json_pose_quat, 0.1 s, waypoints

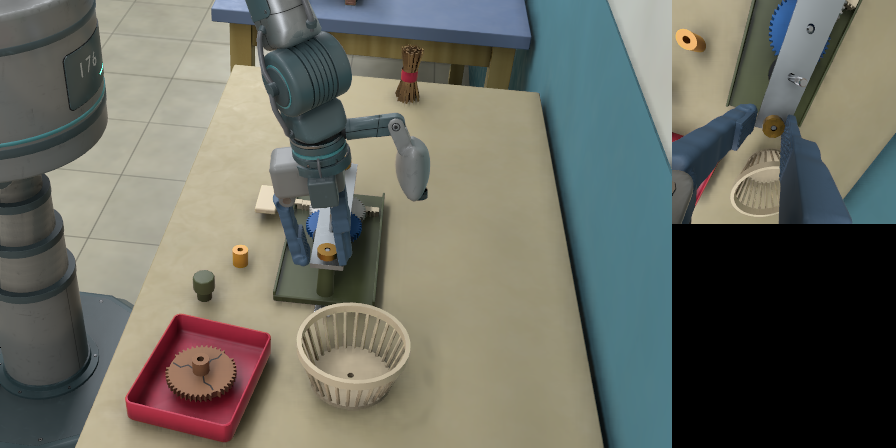R 589 -313 79, 19 2 -98, 98 11 19, 35. Camera 656 -1173 771, -7 80 -60, 99 12 5
{"arm": {"position": [0.589, -0.313, 0.079], "rotation": [0.063, 0.662, 0.744, 0.071], "gripper": 0.035}}

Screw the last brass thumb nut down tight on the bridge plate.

{"arm": {"position": [0.588, -0.313, 0.078], "rotation": [0.066, 0.658, 0.746, 0.073]}}
